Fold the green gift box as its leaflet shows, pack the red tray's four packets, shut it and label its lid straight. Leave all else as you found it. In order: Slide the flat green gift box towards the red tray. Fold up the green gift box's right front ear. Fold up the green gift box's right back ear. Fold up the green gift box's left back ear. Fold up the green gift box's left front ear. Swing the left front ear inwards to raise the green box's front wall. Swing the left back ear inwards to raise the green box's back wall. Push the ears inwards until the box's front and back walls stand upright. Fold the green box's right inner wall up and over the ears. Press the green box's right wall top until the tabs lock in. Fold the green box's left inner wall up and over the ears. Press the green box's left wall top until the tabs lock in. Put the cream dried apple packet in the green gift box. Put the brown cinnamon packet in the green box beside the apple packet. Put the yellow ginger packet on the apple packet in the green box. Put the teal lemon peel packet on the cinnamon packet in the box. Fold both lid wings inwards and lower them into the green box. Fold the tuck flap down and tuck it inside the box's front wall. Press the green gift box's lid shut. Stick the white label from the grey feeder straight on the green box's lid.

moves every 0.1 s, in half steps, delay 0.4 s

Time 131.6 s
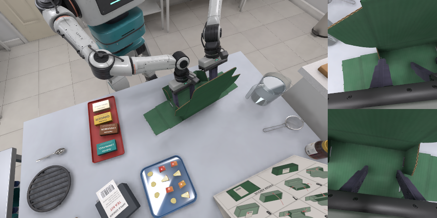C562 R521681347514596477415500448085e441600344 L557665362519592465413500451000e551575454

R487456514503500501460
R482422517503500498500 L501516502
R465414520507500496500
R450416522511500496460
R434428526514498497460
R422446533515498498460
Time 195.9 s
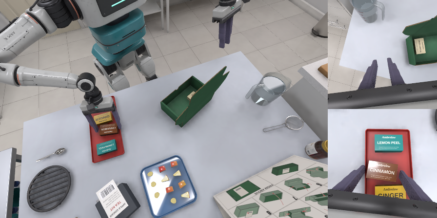C562 R423677312505593463401500486103e351585332 L567628399519596480427500431030e551559487

hold
R500500500500500500496
hold
R500500500500500500496
hold
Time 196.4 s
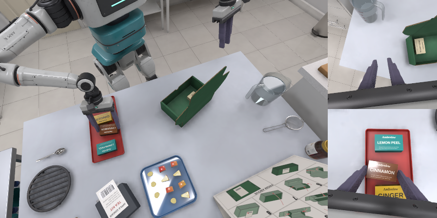C562 R423677312505593463401500486091e351585332 L567628399519596480427500431030e551559487

R500490500
R500472500
R499448503
R500422507
R511408515500498500500e489478509
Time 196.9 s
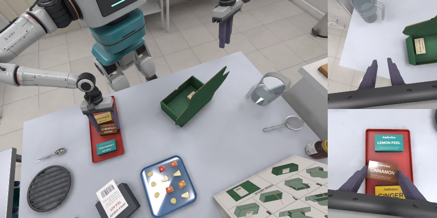C562 R423677312505593463401500486087e351585332 L567628399519596480427500431030e551559487

R531406522500494500500e515472494
R564426530500488500500e550470471
R595462540501480502500e592470455
R615488545500476500500e620472452
R623498545500474500500e628476461
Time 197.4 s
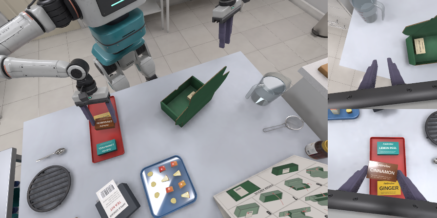C562 R424659314506593463401501485087e347582334 L567628399519596480427500431030e552558487

R624500547502474499500e626482474
R625500546501474497500e624484487
R624500547499474498500
R624500547499474498500
R624500547501474497500
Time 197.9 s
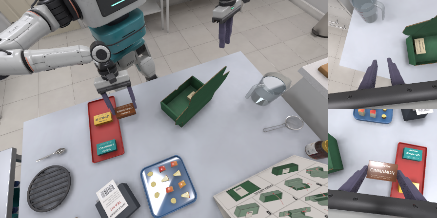C562 R452651326512593465406499466087e372574324 L567629399519596480427500431030e551558487

R624500547501474497500
R621506546501474497500e599506528
R614514543501476497500e593510534
R590538529499482498500
R554568513499488498500
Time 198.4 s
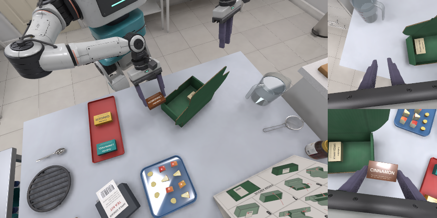C562 R486651338520593469417499444087e405572324 L567628399519596480427500431030e551558487

R525588499
R509590492
R503578494
R500556496
R498532497
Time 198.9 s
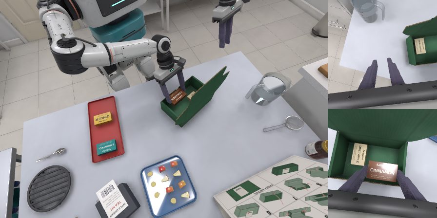C562 R509662347525593473427500431087e427578332 L567629399519596480427500431030e551558487

hold
hold
hold
R500500500500500500510
R500500500500500500507
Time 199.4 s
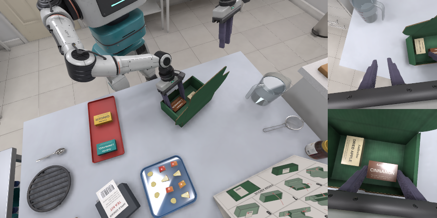C562 R510678346526593473427500431087e430588333 L567628399519596480427500431030e551558487

hold
hold
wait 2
R500490500
R500474500e499480498
R497450502e494464494
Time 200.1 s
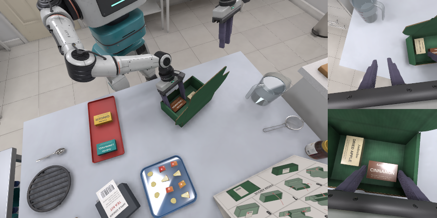C562 R510678346526593473427500431094e430588333 L567628399519596480427500431030e551558487

R494426506
R476418507500496500500
R449422499500486500500
R420448488500476500500
R400478479501468502500
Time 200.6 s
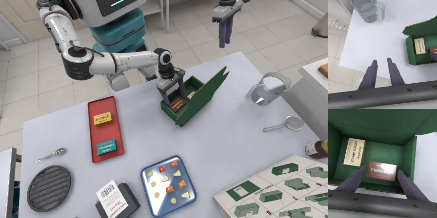C562 R510672346526593473427500431094e429584332 L567629399519596480427500431030e552558487

R387502475501462502500e364490467
R380510472501462502500
R380510472501462502500
R381510474501462502500
R381508474500462500500
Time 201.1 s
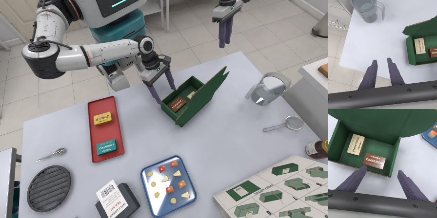C562 R494655344530593477439500420094e409575324 L567628399519596480427500431030e551559487

R378508473498462501500
R378508473499460503500
R381508474501460502500
R380508472501462502500
R379508470499462503500
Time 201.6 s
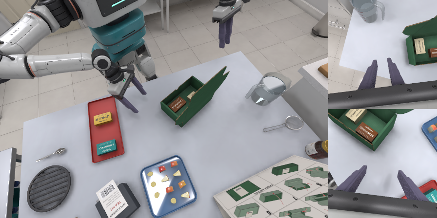C562 R461658337537592490472500404094e366577325 L567629399519596480427500431030e552559487

R386508473499462503500e428530583
R395508477499466503500e447528569
R415506480501472502500
R436506486499480503500
R465504490499488503500
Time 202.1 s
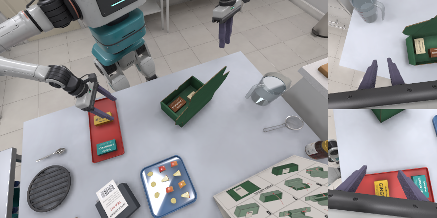C562 R429659330538592503508500400094e332585347 L567628399519596480427500431030e552559487

R485502497
R496500498
hold
hold
R500500500500500500473
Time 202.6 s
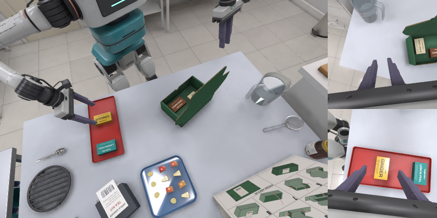C562 R409661326536593511530500405094e323590360 L567628399519596480427500431030e551559487

hold
hold
hold
hold
hold
R503510501
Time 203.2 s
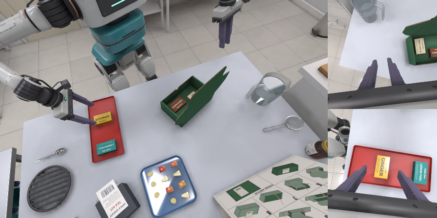C562 R408661325536593512530500405082e323589360 L567628399519596480427500431030e551558487

R508528502
R514548504
R519562505
R516562504
R508550502
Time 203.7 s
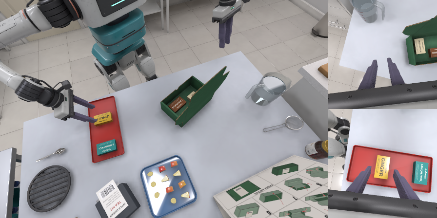C562 R409662325536593512530500405067e323589359 L567628399519596480427500431030e551558487

R503530501499502498500
R500512500
hold
hold
hold
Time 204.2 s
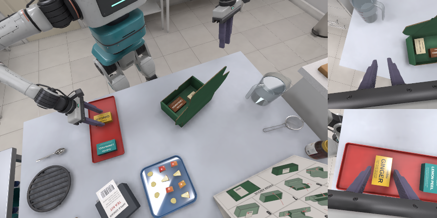C562 R412677326536593512530501405067e327587353 L567628399519596480427500431030e551558487

R500500500500500500496
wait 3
R500500500500500500496
hold
R500500500500500500496
hold
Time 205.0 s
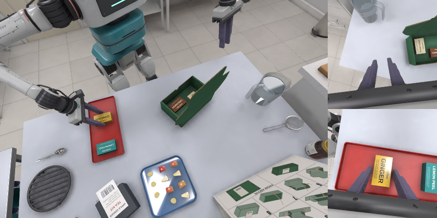C562 R412678326536593511529500404063e327587353 L567628399519596480427500431030e551559487

R500498500500500500496
hold
R500500500500500500496
hold
R500490500
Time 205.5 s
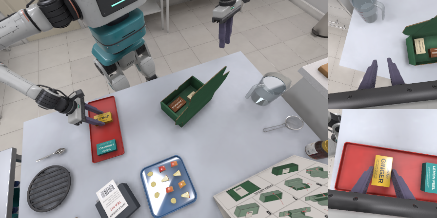C562 R412678326536593511529500404055e327587353 L567628399519596480427500431030e551559487

R500472500
R497446499
R493420500
R506404503500504500500
R532404507501510502500
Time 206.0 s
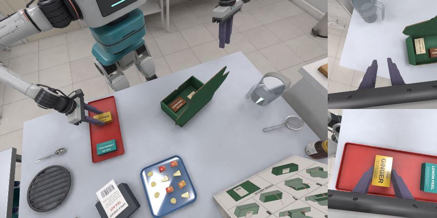C562 R412676326536593511530500404051e327587353 L567628399519596480427500431030e551559487

R566428515501518502500
R601464523500526500500
R622490527499530498500
R628498530501532497500
R628500530501532497500e612464410 Le500500500
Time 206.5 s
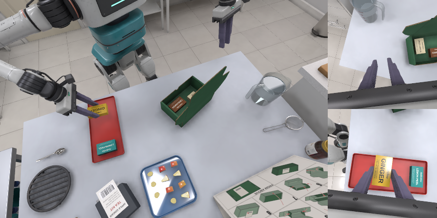C562 R416654327536593509524500403051e324587357 L567628399519596480427500431030e551559487

R628500530501534497500
R629500528499534498500
R628502530502532499500
R627500529501532497500
R627500529499534498500e661478484
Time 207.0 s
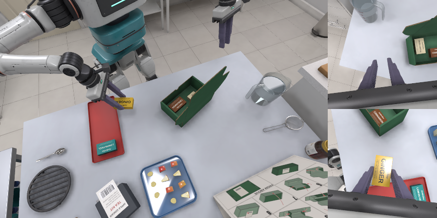C562 R449651335537593498496500400051e346580335 L567628399519596480427500431030e551558487

R629500528499534498500
R629500528499532498500
R627500529499532498500
R626500527499534498500
R626500527499534498500e634504561
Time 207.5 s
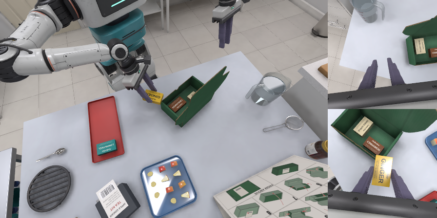C562 R483651343534593487465500406051e388573322 L567628399519596480427500431030e551559487

R626500527499532498500
R615514524499530498500
R594542515501524497500
R563568505500516496500
R532582496
